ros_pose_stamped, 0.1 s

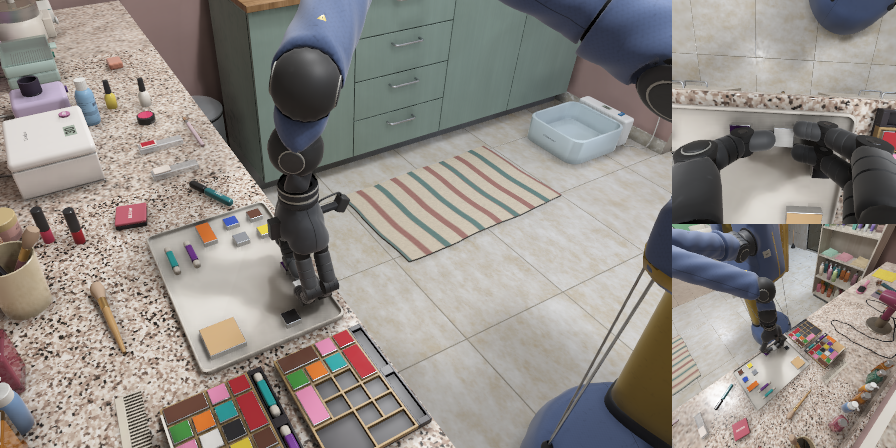R 573 -557 14, 0 0 -100, 26 97 0, 19, tips 0 -22 159, 15 20 160, -15 20 160. Base. Camera 967 -55 667, -53 -56 -64, -73 68 0
pose: {position: {x: 0.5727, y: -0.5566, z: 0.0145}, orientation: {x: 0.131, y: 0.991, z: -0.001, w: 0.001}}
gripper: {position: 0.0187}
thumb: {thumb_x: 0.0000, thumb_y: -0.0215, thumb_z: 0.1588}
index: {index_x: 0.0152, index_y: 0.0196, index_z: 0.1600}
middle: {middle_x: -0.0152, middle_y: 0.0196, middle_z: 0.1599}
base: {forward: 0.0000, left: 0.0000, turn_left: 0.000}

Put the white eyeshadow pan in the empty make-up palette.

pose: {position: {x: 0.5729, y: -0.5554, z: 0.0194}, orientation: {x: 0.131, y: 0.991, z: -0.001, w: 0.001}}
gripper: {position: 0.0037}
thumb: {thumb_x: 0.0000, thumb_y: -0.0151, thumb_z: 0.1558}
index: {index_x: 0.0152, index_y: 0.0151, index_z: 0.1583}
middle: {middle_x: -0.0152, middle_y: 0.0151, middle_z: 0.1581}
